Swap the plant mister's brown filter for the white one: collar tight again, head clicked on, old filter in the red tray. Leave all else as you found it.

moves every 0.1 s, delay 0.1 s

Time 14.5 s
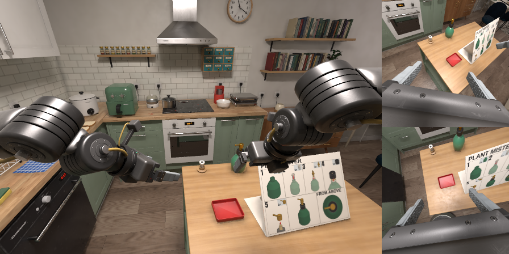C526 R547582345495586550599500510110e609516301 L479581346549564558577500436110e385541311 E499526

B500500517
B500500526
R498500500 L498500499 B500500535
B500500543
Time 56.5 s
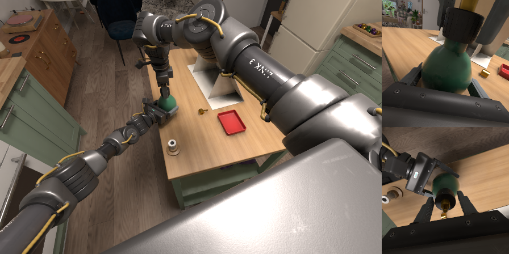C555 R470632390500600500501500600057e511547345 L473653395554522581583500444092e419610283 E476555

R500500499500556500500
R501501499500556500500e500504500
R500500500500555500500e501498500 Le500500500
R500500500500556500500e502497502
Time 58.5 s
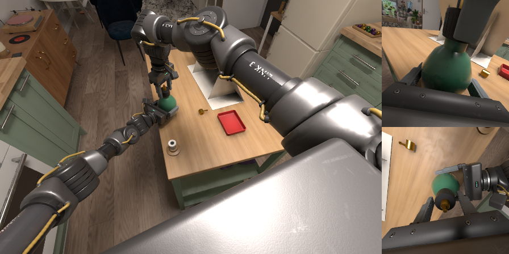C555 R470632390500600500429500430057e510549345 L473654395554522581583500444092e420610283 E476555

R500500500499555500500e498500499
R500499500500555500500
R500500500500552500500
R500501499500534500500
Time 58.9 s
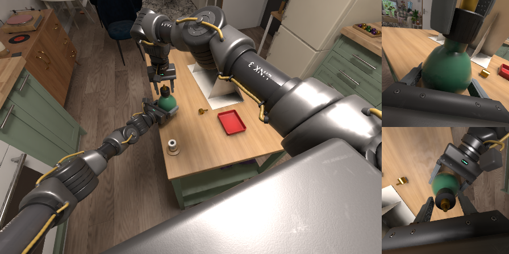C555 R470632390500600500400500499057e509550344 L473653395554522581583500444092e419610283 E476555

R500500499500514500500
hold
hold
hold
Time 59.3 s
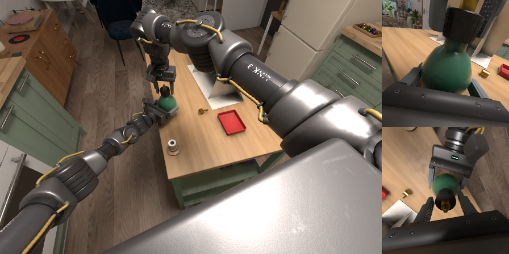C555 R470632390500600500401500511057e509551344 L473653395554522581583500444092e419610283 E476555

R500500500500500500460
R500500500500500500460
R500500500500500500460
R500500500500499500460
R500500500500500500490
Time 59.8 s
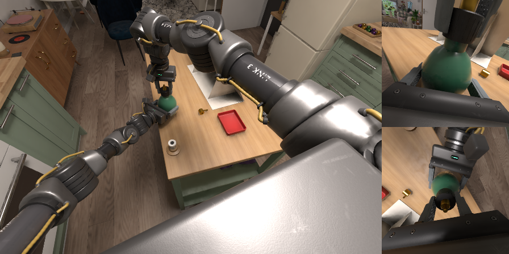C555 R470632390500600500401500511043e508551344 L473653395554522581583500444092e419610283 E476555

R500500500500500500490
R500500500500488500490
R500499500500466500500e507489503
R500499500500449500500
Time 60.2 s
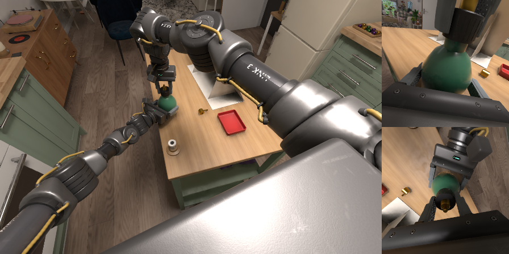C555 R470632390500600500400500491043e509549345 L473653395554522581583500444092e419610283 E476555

R500499500500443500500
R500499500500442500500
R500499500500442500500
R500499500500442500500e501494499
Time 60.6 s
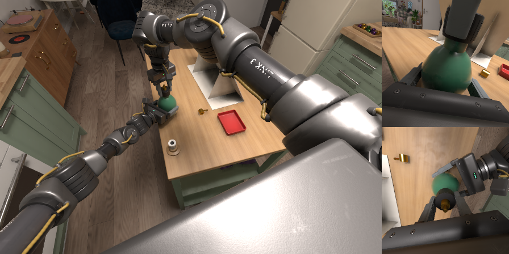C555 R470632390500600500438500422043e512544346 L473653395554522581583500444092e419610283 E476555

R500499500500443500500e500499500
R500499500500443500500e500502501
R500499500500442500500
R500499500500442500500e500499501
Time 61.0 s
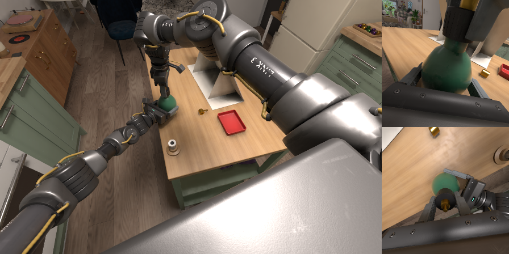C555 R470632390500600500513500401043e512544346 L473653395554522581583500444092e419610283 E476555

R500499499500441500500e500501500
R500499500500442500500
R500499500500442500500e500499501
R500499499500442500500e500501501
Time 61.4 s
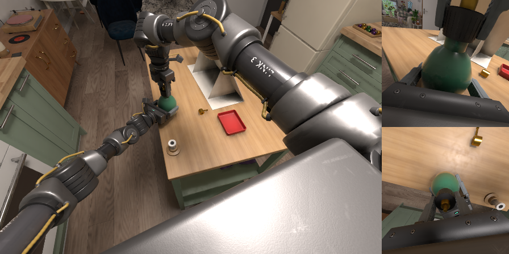C555 R470631390500600500582500442043e512544346 L473653395554522581583500444092e419610283 E476555

R500499500500442500500e500500501
R500499500500442500500e500499501
R500499499500441500500e500499501
R500499499500442500500e500501501
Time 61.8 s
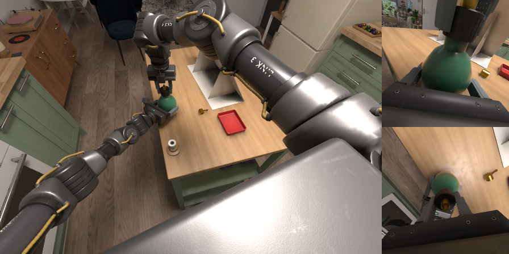C555 R470631390500600500598500520043e511544345 L473653395554522581583500444092e419610283 E476555

R500499500500442500500e500499501
R500499500500442500500e500499501
R500499500500441500500e500499501
R500499500500442500500e500500501
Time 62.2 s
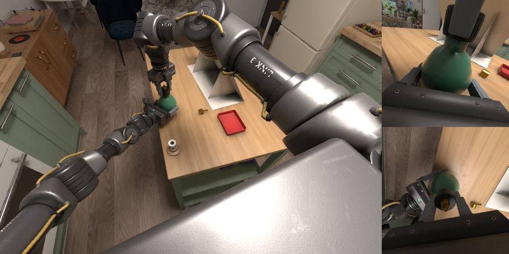C555 R470631390500600500553500585043e511544345 L473653395554522581583500444092e419610283 E476555

R501499500500442500500e501500501
R501499500500442500500e501499501
R501499500500442500500e501499501
R500498500500450500500
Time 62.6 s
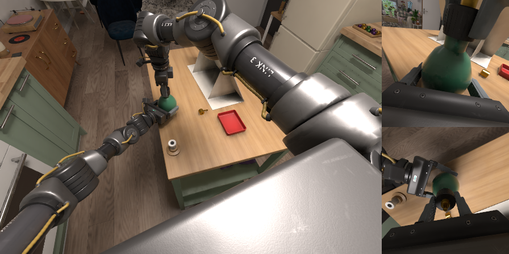C555 R470631390500600500474500597043e511544345 L473653395554522581583500444092e420610283 E476555

R500496500500465500500e500496499
R500495500500480500500
R500497499500492500500
hold
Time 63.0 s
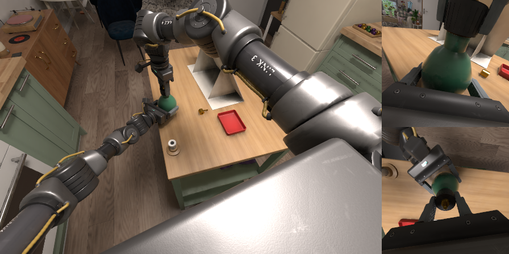C555 R470630390500600500443500582043e512542345 L473653395554522581583500444092e419610283 E476555

hold
hold
R500500500
hold
R500501500
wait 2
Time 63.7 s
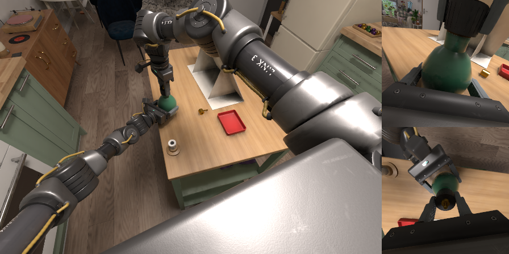C555 R470630390500600500443500582043e512542345 L473653395554522581583500444092e419610283 E476555

hold
R500486500500506500500
R499472500500513500500
R500462500500517500500
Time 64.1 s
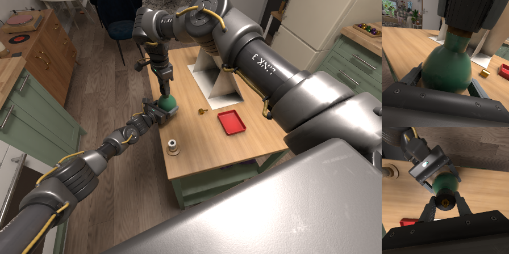C555 R470625390500600500450500587043e512539345 L473653395554522581583500444092e419610283 E476555

R501462498500518500500
R505466496500519500500
R510474492500519500500
R518485486499519500500
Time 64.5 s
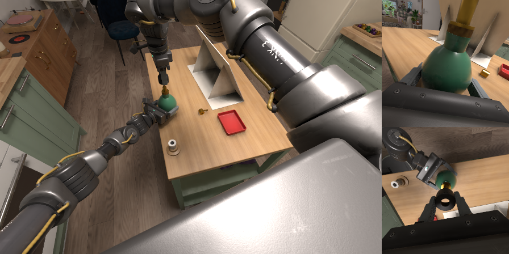C555 R472611389500600501475499597043e516530346 L473653395554522581583500444092e420610283 E476555

R524494481499519500500e541481512
R527502478500519500500e543485512
R527509477500519500500e541494511
R526516477499519500500
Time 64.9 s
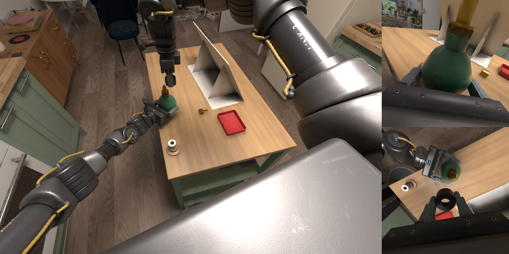C555 R482611381500600501501499600043e533525350 L473653395554522581583500444092e419610283 E476555

R525522478499519500500
R524526480499519500500
R523529480499519500500
R522531481500519500500
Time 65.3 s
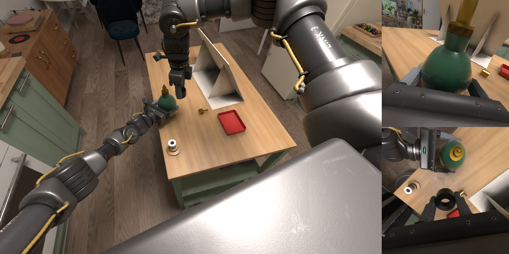C555 R492621372500600500528500596043e546532354 L473653395554522581583500444092e419610283 E476555

R521531482500519500500
R521531482500519500500
R521531482499519500500
R519532483500519500500
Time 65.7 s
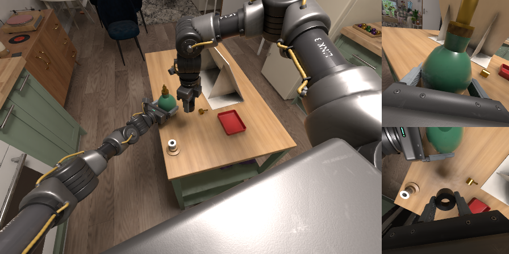C555 R500634365500600500552500585043e555541356 L473653395554522581583500444092e419610283 E476555

R517533485500519500500
R514534488500519500500
R511535491500519500500
R507534493500518500500
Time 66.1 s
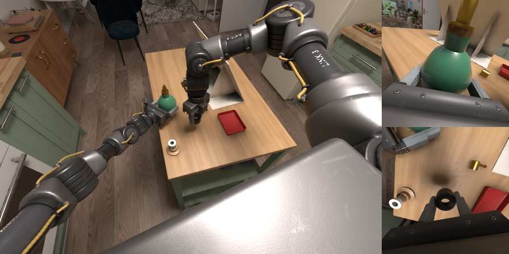C555 R506648359500600500573500568043e560552357 L473653395554522581583500444092e419610283 E476555

R504530496500515500500
R502522498500511500500
R500513500500506500500
R500505500
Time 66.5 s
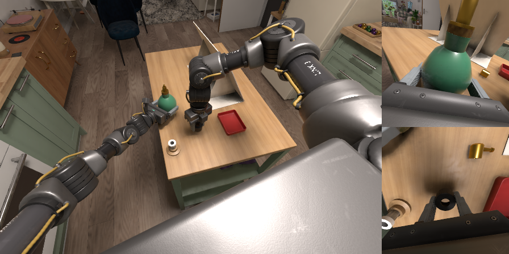C555 R507658358500600500584500555043e560559356 L473653395554522581583500444092e419610283 E476555

hold
hold
hold
R500507499
R499513499
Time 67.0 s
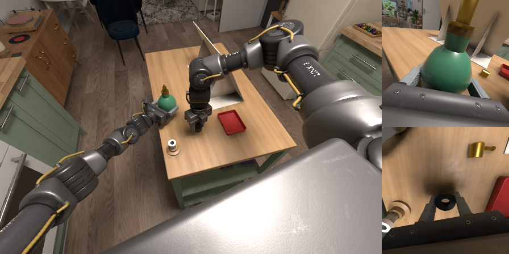C555 R507659358500600499584500555043e560560356 L473653395554522581583500444092e419610283 E476555

R500513499
R499508500501501500500
hold
hold
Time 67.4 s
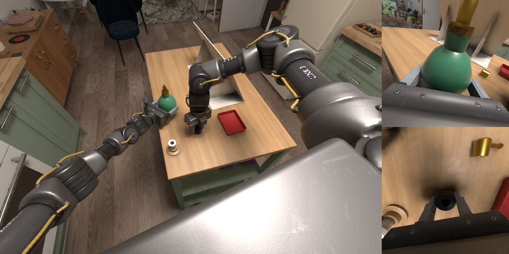C555 R507663358500600500584500554043e559563356 L473653395554522581583500444092e419610283 E476555

hold
R501500500500500500521
hold
hold
hold
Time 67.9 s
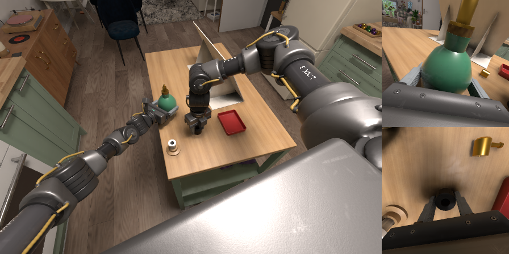C555 R507663358500600500584500554060e559563356 L473653395554522581583500444092e419610283 E476555

hold
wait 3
R500497500
R499486500501500501500
R499472501503500502500
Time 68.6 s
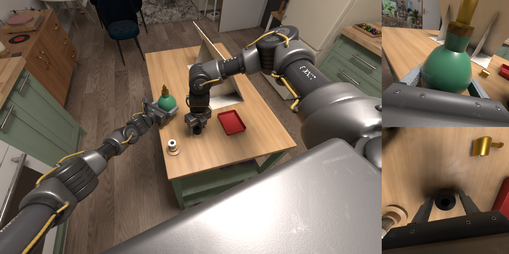C555 R507662358500600500584500554064e560561356 L473653395554522581583500444092e419610283 E476555

R497460503504499503500
R494453505505499503500
R488451510505500504500
R481450516505500504500
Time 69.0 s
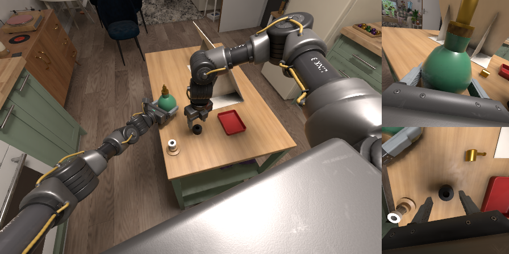C555 R505645360496600507584500555064e563550356 L473653395554522581583500444092e419610283 E476555

R476453521505500504500
R471456524506500503500
R469457526506500503500e479469497
R469458526505500503500e478464495
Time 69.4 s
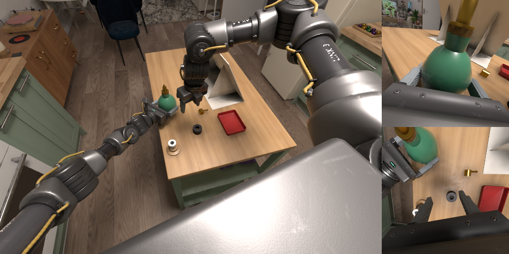C555 R495626369491599514584500555064e558539356 L473653395554522581583500444092e419610283 E476555

R467461528506500504500e477468494
R465467530506499504500e475479495
R462477532506499504500e471488495
R462487533506500504500e469497496
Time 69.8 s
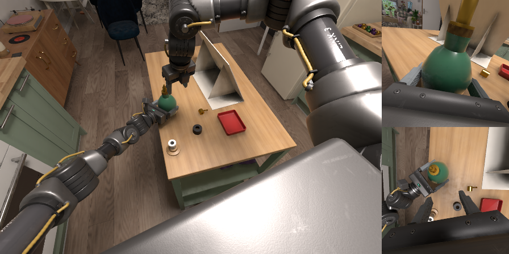C555 R482612380486597522583500555064e547529354 L473654395554522581583500444092e419610283 E476555

R469501526506500504500e475506498
R478512519505500503500e484517501
R488524511504500503500
R495531505503500502500
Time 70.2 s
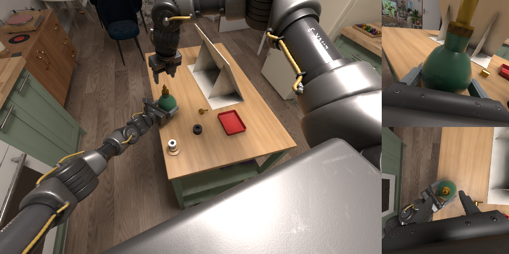C555 R471613390481594528583500555064e540534354 L473653395554522581583500444092e419610283 E476555

R499531501
R500527499
R500520499
R500513500
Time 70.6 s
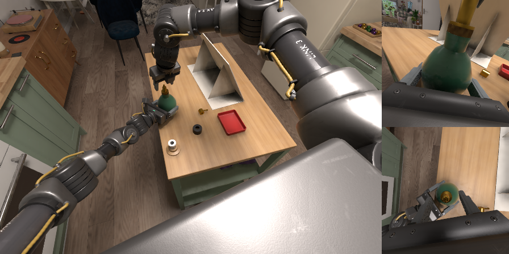C555 R470625391480593530583500555064e539541355 L473653395554522581583500444092e419610283 E476555

hold
R500502500
hold
hold
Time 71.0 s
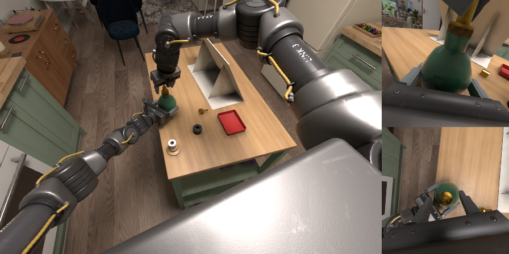C555 R470627391480593530583500555064e539542355 L473653395554522581583500444092e419610283 E476555

hold
R500500500500500500460
R500500500500500500460
R500500499500500500460
R500500499500500500460
R500499500500500500463
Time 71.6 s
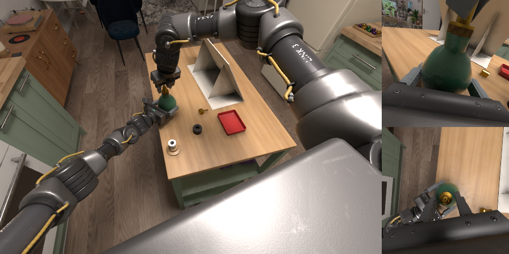C555 R470627391480593530583500555030e539542355 L473653395554522581583500444092e419610283 E476555

hold
hold
hold
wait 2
R500486500
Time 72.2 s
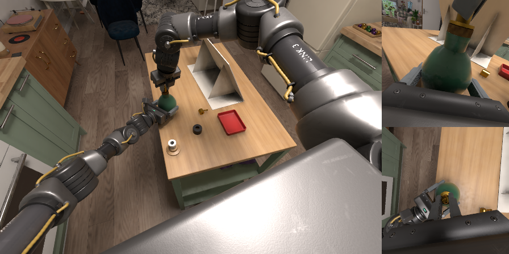C555 R470627391480593530583500555016e539542355 L473653395554522581583500444092e419610283 E476555

R500473499
R500462498
R501463496500498500500
R502469489500497500500
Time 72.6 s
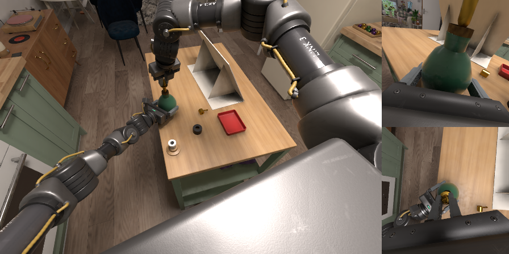C555 R470614390480593530583500556016e541535354 L473653395554522581583500444092e419610283 E476555

R504479479500496500500
R506493465500496500500
R508503455500495500500
R510512448499495500500e510499501
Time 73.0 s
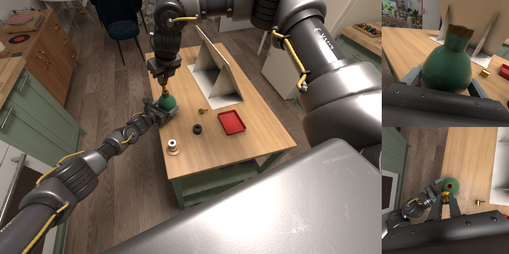C555 R472610378478593530579500561016e546531354 L473653395554522581583500444092e419610283 E476555

R509517447499495500500
R509522447499495500500
R509524449499495500500
R509524450500495500500
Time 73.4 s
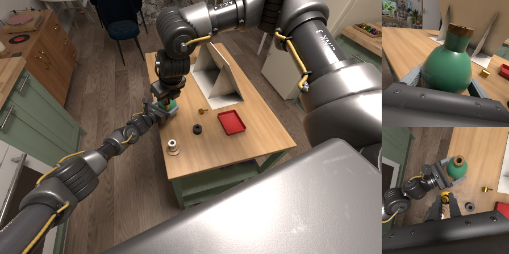C555 R476617357475593527575500566016e547534355 L473653395554522581583500444092e420610283 E476555

R509524450500495499500
R508523454500496499500
R507523460499496500500
R505521473499497500500
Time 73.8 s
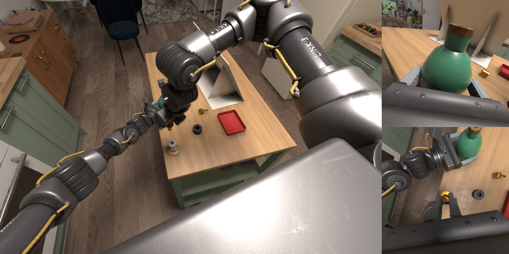C555 R479627338474593526571500571016e540539355 L473653395554522581583500444092e420610283 E476555

R503519485500497500500
R501514494
R501510497500499500500e497507500
R500505500e500500500
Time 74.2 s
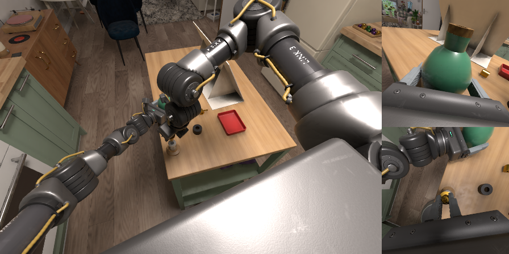C555 R479633334473593525569500573016e538545355 L473653395554522581583500444092e419610283 E476555

R500502500
hold
hold
R500505500
R500510501
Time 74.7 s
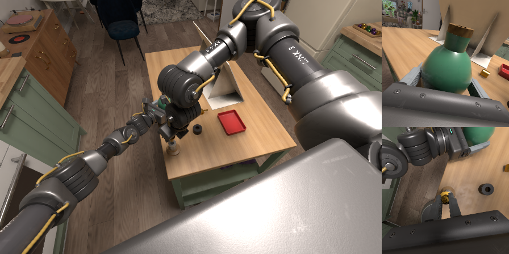C555 R479634334473593525569500573016e538545355 L473653395554522581583500444092e419610283 E476555

R500514501
R500515500
R500518499
R500520500
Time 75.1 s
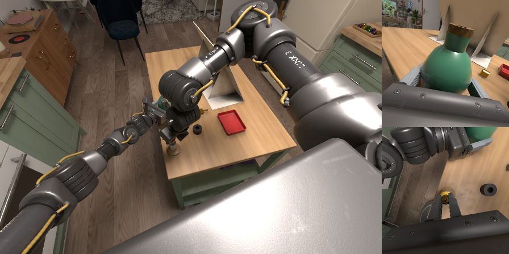C555 R479640334473593525569500573016e538551355 L473653395554522581583500444092e419610283 E476555

R500517500
R500512500
hold
hold
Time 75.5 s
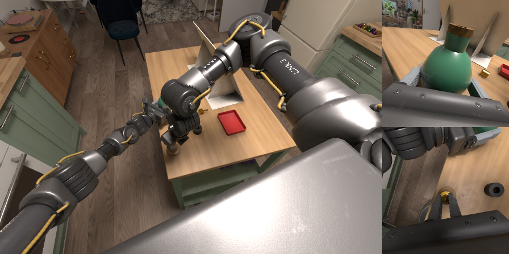C555 R479646334474593525569500573016e538556355 L473653395554522581583500444092e419610283 E476555

hold
hold
R500500500500500500540
hold
hold
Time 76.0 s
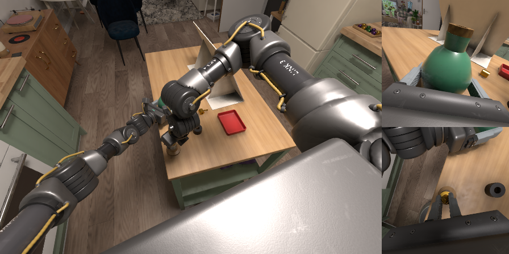C555 R479646334473593525569500573025e538556355 L473653395554522581583500444092e419610283 E476555

hold
hold
hold
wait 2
R500497500
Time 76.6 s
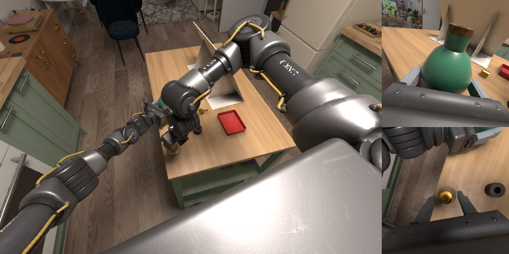C555 R479646334473593525569500573056e538556355 L473653395554522581583500444092e419610283 E476555

R500485500
R500472500
R501463503500501500500
R503461508499502499500
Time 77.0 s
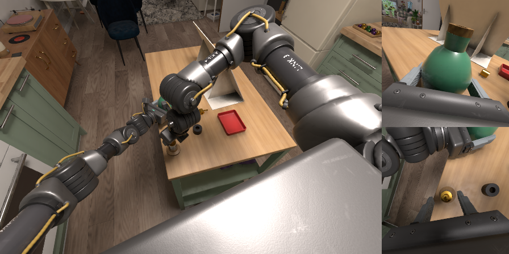C555 R479637335473593525569500572056e538548355 L473653395554522581583500444092e420610283 E476555

R508467520499504499500
R511476532499504499500
R513484545499505499500e538488503
R510487553499505500500e534491501
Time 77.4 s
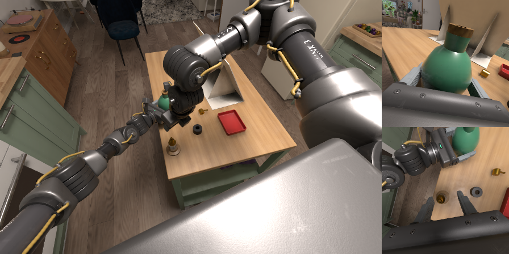C555 R483626346476594525573500569056e549539356 L473653395554522581583500444092e419610283 E476555

R504489557500505500500
R496488558500505499500
R487489556500505499500
R479489554500505500500
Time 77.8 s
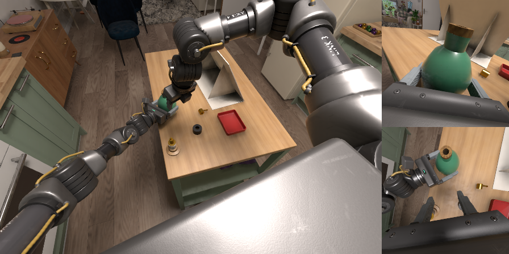C555 R483621369479594526578500563056e555537356 L473653394554522581583500444092e419610283 E476555

R473492550500505500500
R471496544500505499500
R475505533500504499500
R482514522500504500500
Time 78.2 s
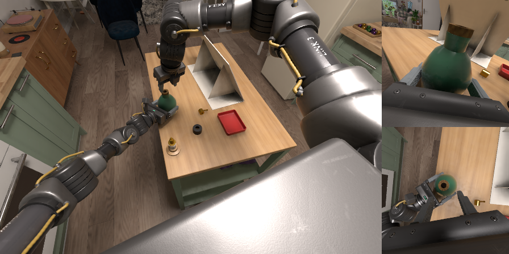C555 R473620388481595526582500558056e543538355 L473653394554522581583500444092e419610283 E476555

R490524512500503500500
R496528505
R498523501
R499514499
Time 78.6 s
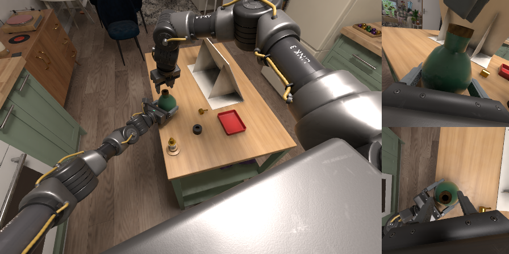C555 R470629391482595526583500556056e537545355 L473653394554522581583500444092e419610283 E476555

R500507499
hold
hold
hold
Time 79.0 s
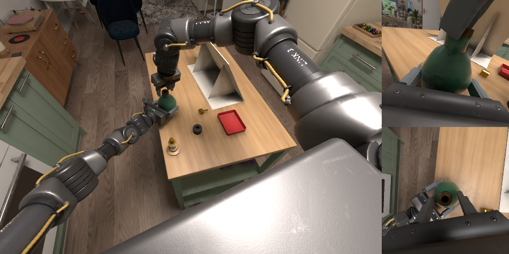C555 R470631391482595527583500556056e537546355 L473653395554522581583500444092e419610283 E476555

R500499500500501500460
R500499500500501500460
R499500500500500500460
R500500500500500500460
R500500499500500500468
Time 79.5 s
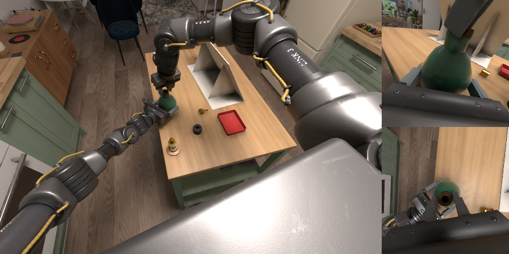C555 R470631391482595527583500555031e537546355 L473653395554522581583500444092e419610283 E476555

hold
R500500500
hold
hold
R500486500e500487499
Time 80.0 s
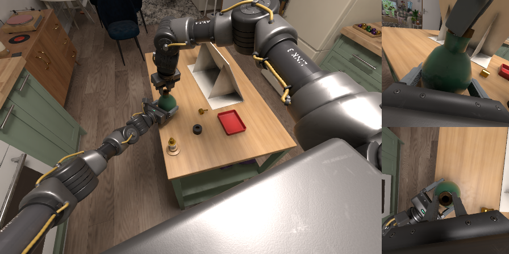C555 R470631391482595527583500555031e537546355 L473653395554522581583500444092e419610283 E476555

R500472500
R501460500500501500500
R503461498500502500500
R509465498500504500500
